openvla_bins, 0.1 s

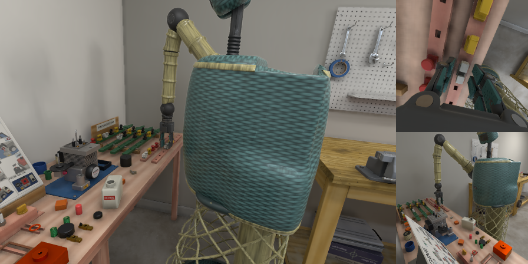R -202 79 1345, -7 95 30, 98 13 -17, 40. Base. Camera 529, 7 -95 -29

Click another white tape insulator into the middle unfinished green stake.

128 128 128 128 128 128 1 128 128 128
